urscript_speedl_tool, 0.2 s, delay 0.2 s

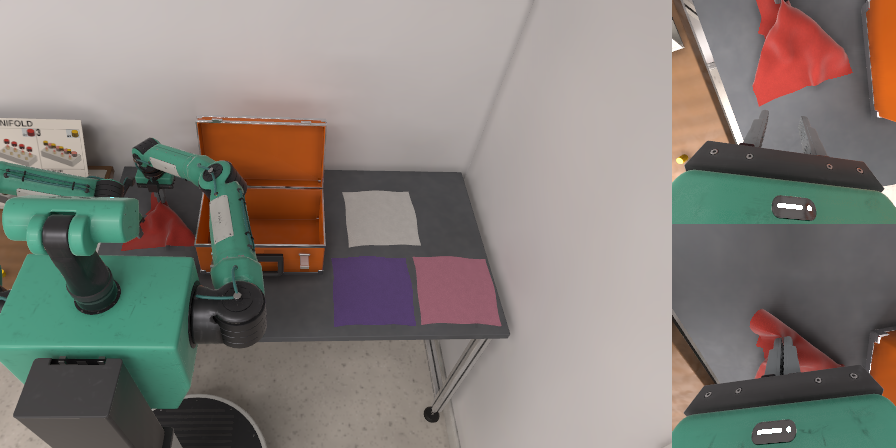R -491 1269 1126, 0 100 1, 100 0 2, 2. L -522 1199 930, 0 97 23, 93 9 -37, 45. Base. Camera 1329, 6 77 64, 100 -8 0

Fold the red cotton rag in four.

speedl(in_tool([0.000, 0.000, 0.000, 0.00, 0.00, 0.00]), a=5) # right
rq_move(255) # right
speedl(in_tool([0.086, 0.058, 0.092, 0.06, 0.10, -0.68]), a=5) # left
rq_move(151) # left
set_base([0.000, 0.000, 0.00])
